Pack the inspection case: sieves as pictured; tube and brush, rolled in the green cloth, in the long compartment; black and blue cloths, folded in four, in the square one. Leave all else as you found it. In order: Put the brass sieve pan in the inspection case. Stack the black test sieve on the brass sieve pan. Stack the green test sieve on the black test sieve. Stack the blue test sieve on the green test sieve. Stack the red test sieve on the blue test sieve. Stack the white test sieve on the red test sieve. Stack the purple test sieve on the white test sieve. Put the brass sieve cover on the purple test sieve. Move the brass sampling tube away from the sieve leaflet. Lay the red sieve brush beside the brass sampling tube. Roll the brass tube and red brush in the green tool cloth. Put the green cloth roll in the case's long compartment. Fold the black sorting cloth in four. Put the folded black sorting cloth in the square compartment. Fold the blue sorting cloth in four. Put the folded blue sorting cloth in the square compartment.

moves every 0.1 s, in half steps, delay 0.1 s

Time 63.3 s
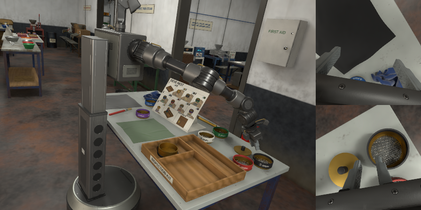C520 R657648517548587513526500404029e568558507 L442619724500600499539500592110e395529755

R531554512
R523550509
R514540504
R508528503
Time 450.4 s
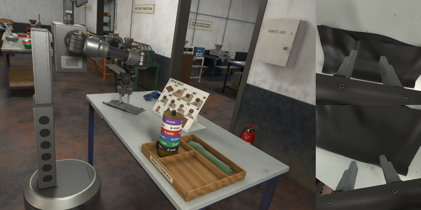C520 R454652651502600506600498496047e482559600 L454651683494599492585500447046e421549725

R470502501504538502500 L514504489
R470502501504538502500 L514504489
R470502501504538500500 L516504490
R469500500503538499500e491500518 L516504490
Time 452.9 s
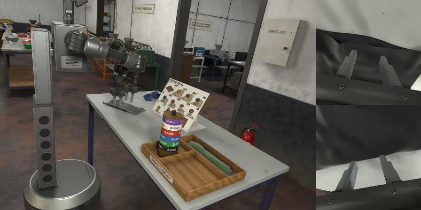C520 R444659651505599509585500448047e478565605 L461659680494599491585500447046e424554717

R498524499 L500526500
R500522500 L500522500
R500520500 L500520500
R500518500500500500497 L500516500
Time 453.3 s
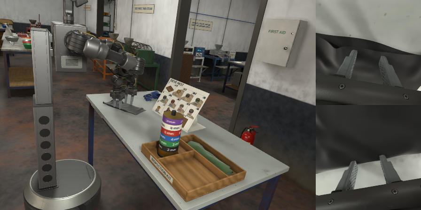C520 R443664652506599509585500448047e477569604 L461664680494599491585500447046e424559715

R500514500 L500512500
R499514502 L500510500
R499512502 L500508500
L499506502
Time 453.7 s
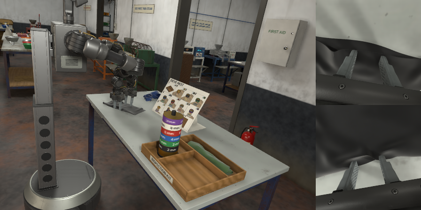C520 R443666652506599509585500448044e476571604 L461666680494599491585500447046e424560715

L499506502
R500502500
R500502500500500500503
R500502500500500500490 L499506502499500502497
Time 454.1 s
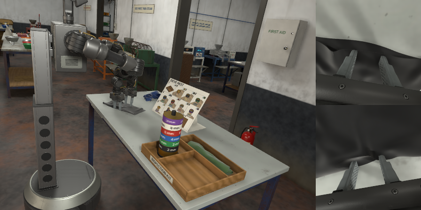C520 R443666652506599509585500448044e476571604 L461666680495599491585500447046e424560715

R501502498500500500490
L499506502500500500496
R502502501500500500509
hold
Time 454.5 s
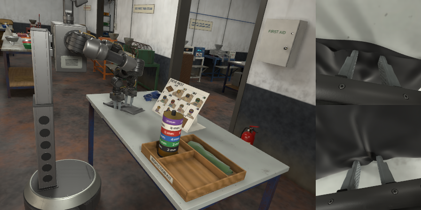C520 R443666651506599509585500448036e476571604 L461666680495599491585500447043e424560715

hold
R500502500500500500497 L500506500501500503497
hold
hold
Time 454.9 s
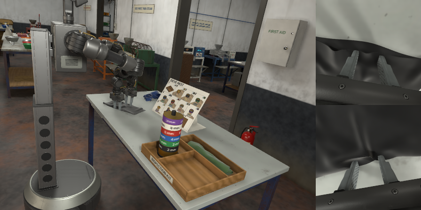C520 R443666652506599510585500448040e476571604 L461666680494599491585500447040e424560715

hold
R503502499500500500497 L497506501500500500497
hold
L497506501
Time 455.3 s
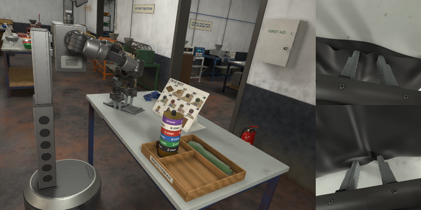C520 R443666652506599510585500448037e476571604 L461666680495599491585500447037e424560715

R500502500
R500502500498500499497 L497506501499500502497
hold
hold
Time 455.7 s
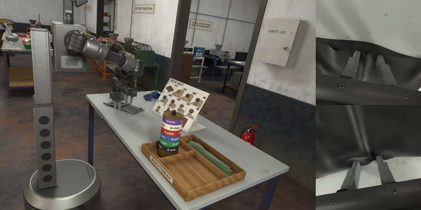C520 R443666652506599509585500448034e476571604 L461666680495599491585500447034e424560715

hold
R500502500499500502497 L497506501502500501497
hold
L497506501499500502497
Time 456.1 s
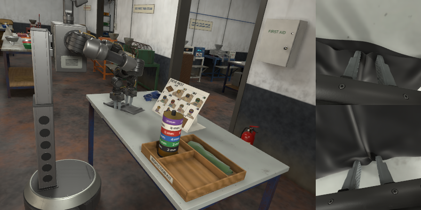C520 R443666652506599509585500448031e476571604 L461666680495600492585500447032e424561715

R500502500500500500500
R500502500500500500497 L497506501499498502497
hold
hold
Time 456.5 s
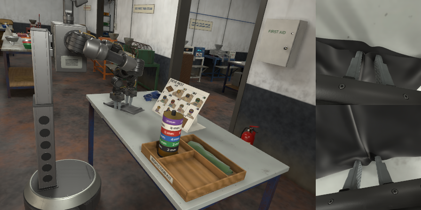C520 R443666651506599509585500448029e476571604 L461666680495599491585500448026e424561715

hold
R500502500500500500497 L499506502500500500497
L499506502500500500508
R502504501500500500497
hold
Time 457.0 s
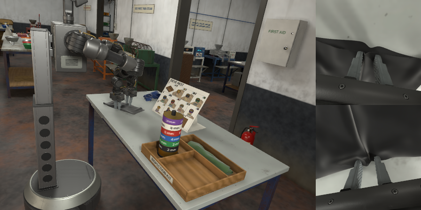C520 R443666652506599509585500448023e476571604 L461666680495599491585500448024e424561715

R503504499500500500497 L499506502501500503497
hold
hold
L499506502500500500500
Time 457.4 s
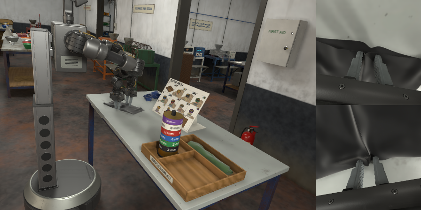C520 R443666652506599510585500448020e476571604 L461666680494599491585500448022e424561714

hold
hold
R500504500498500499503
hold
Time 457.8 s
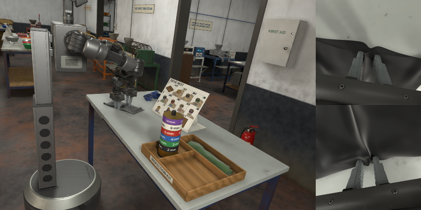C520 R443666652506599510585500448020e476571604 L461666680495599491585500448022e424561715

hold
hold
R502502501500500500497
hold
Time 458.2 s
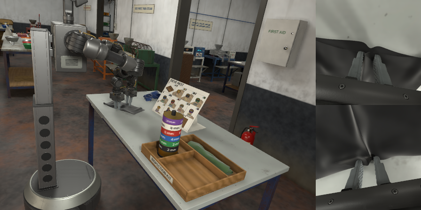C520 R443666652506599509585500448023e476571604 L461666680495599491585500448022e424561715

hold
L497506501500500500497
R503502499500500500497
R503504499500500500509
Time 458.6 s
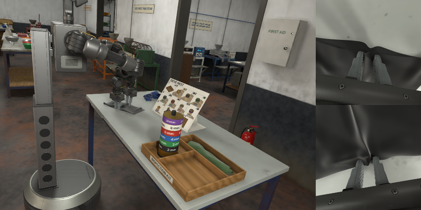C520 R443666652506599509585500448018e476571604 L461666680495599491585500448019e424561715

hold
R500504500
R500504500499500502497 L499506502499500502497
Re500494504
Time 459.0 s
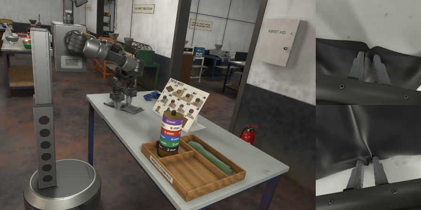C520 R443666652506599510585500448019e476572604 L461666680495599491585500448016e424561715

L499506502501500503497
R500504500498500499497
hold
L497506501500500500500
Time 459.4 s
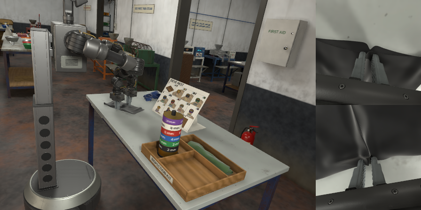C520 R443666652505599509585500448014e476571605 L461666680494599491585500448014e424561714

R503504499500500500500
R503504499500500500497 L499506502500500500497
R501504498500500500509 L499506502499500502496
hold
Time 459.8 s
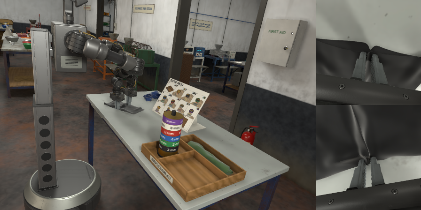C520 R443666652506599510585500448011e476571604 L461666680495599491585500447011e424561715

hold
R502504501498500499497
L497506501500500500497
hold
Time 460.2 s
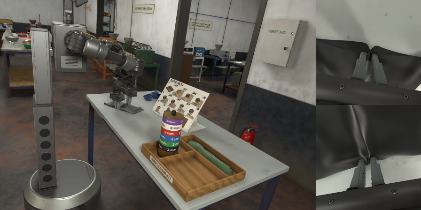C520 R443666652506599509585500448010e476571605 L461666680494599491585500447007e424561715

R501504498500500500497
L500506500
R501504498500500500504
hold
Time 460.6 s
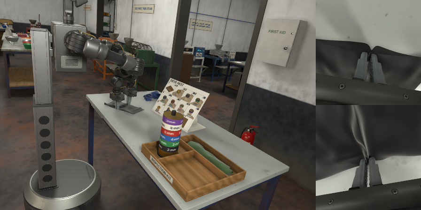C520 R443666651506599510585500448010e476571605 L461666680495599491585500447007e424561715

R500504500499500502497 L500506500500500500503
L500506500500500500497
hold
hold
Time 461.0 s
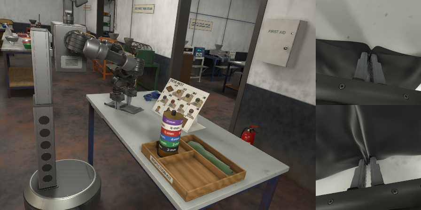C520 R443666652505599509585500448006e476571604 L461666680495599491585500447003e424561715

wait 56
R502498501 L500502500
R502494501 L500498500
R502488501 L500492500
R500484500 L499486502
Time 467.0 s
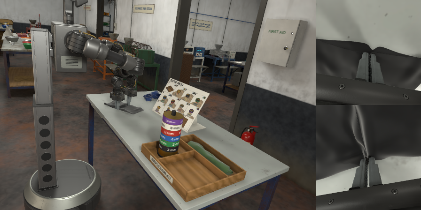C520 R443665652505599509585500448005e477570605 L461665680495599491585500447002e424560715

R501478498 L498478499
R499474497 L498472499
R500468500 L501468498
R500468500 L502468501
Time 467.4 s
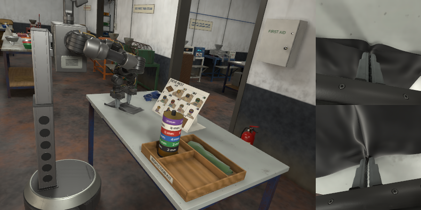C520 R443661651505599509585500448005e477568605 L460661680495599491585500448002e424558717

R500478500 L500478500
hold
hold
R500500500
hold
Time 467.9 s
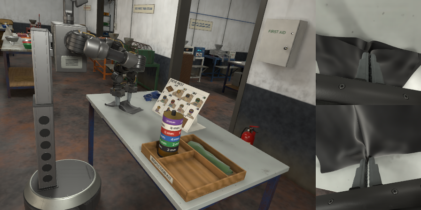C520 R443658651505599509585500448005e478565605 L461658680495599491585500448002e424555718

R500502500 L500504500
R500512500 L500514500e505502491
R500524500 L498524499e506510488
R500530500 L500528500e504516488
R500528500 L498528499e503522490
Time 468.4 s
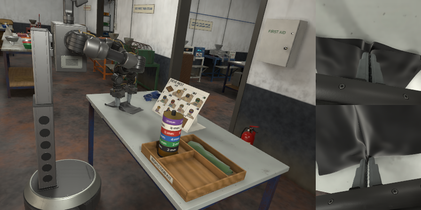C520 R443661651505599509585500448005e478566605 L461661680494599491585500448002e425555717

R500522500 L500520500e501516494
R498520499 L498516499500500500517
R498514499 L500508500
R500508500 L500504500500500500535
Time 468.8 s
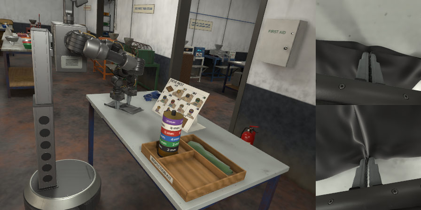C520 R443665651505599509585500448005e477570604 L460665680494599491585500447002e425559715

R502504501
hold
L500500500
L501500503
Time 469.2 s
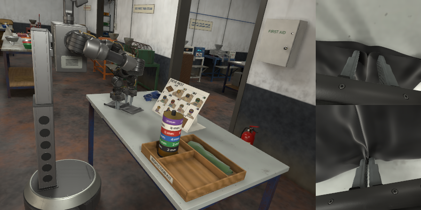C520 R444666652505599509585500448005e476571604 L461665680494599491585500447037e425559715

L505500507
L509500513
L508504511
L504508504
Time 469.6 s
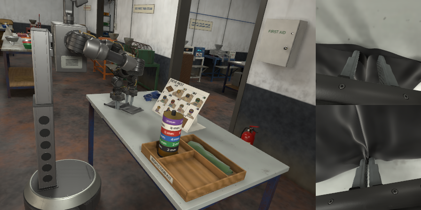C520 R443666652505599509585500448005e476571604 L462665681494599491585500447037e425559715

L500510500
L500508500
hold
L500506500500500500497
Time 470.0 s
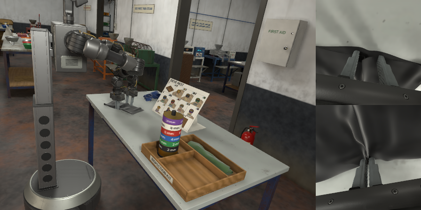C520 R443666651505599509585500448005e476571604 L462666681495599491585500448037e425560715

hold
hold
hold
L497506501502500501497
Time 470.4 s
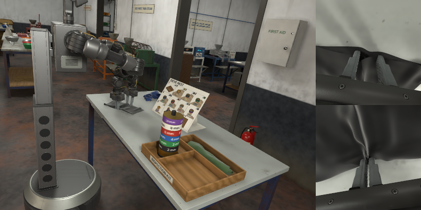C520 R443666651505599509585500448005e476571604 L462666681495599491585500448035e425560715

hold
L497506501499500502497
L497506501499500502500
hold
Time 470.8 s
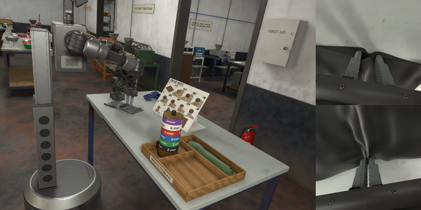C520 R443666651505599509585500448005e476571604 L462666681494599491585500448029e425560715

L497506501502500501497
hold
L497506501500500500497
hold
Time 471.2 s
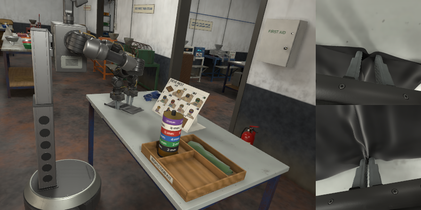C520 R443666651505599509585500448005e476571604 L462666681495599491585500448024e425560714

hold
hold
L497506501501500503497
L497506501501500503496
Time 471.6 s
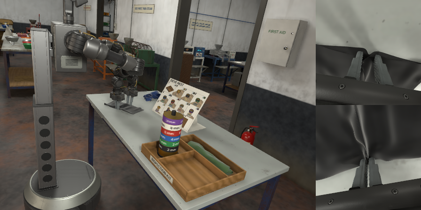C520 R443666651505599509585500448005e476571604 L462666681495599491585500448021e424560715

hold
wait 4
L497506501500500500497
L497506501500500500497
hold
